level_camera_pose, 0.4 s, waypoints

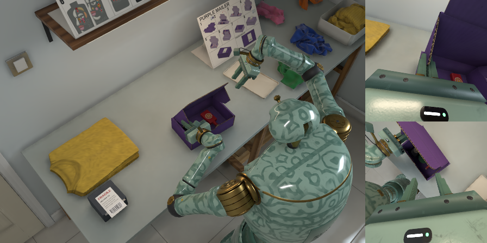R 236 1120 1057, -44 90 -8, -17 0 98, 47. L 12 1291 962, -59 28 76, 78 -3 62, 3. Base. Camera 1422, 0 80 60, 100 0 0
R559780514456590492483500598047 L503823491441528576578497562003 B500500500

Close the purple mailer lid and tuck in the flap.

R541775520472593475447507585047 L503823491441529576578497562004
